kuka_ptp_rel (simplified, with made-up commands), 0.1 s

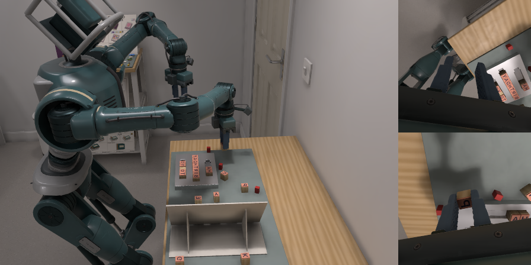R joints 92 3 -100 69 -85 81 53, 504 34 77, 0 0 -100, 21 -98 0, 21. L joints 126 52 -113 127 -70 82 112, 346 190 194, 1 0 -100, 69 -73 1, 36. Torso joints 346. Base. Camera 373 -1108 751, 3 88 -48, 100 -5 -3

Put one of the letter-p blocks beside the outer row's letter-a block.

R: PTP_REL {A1 0.18, A2 2.89, A3 -0.32, A4 4.61, A5 -0.65, A6 -0.66, A7 -9.01}
R: GRIP(0.0)
L: PTP_REL {A1 -0.27, A2 -0.07, A3 -0.18, A4 0.12, A5 -0.36, A6 -0.29, A7 0.15}
SET_torso({t1 2.5})
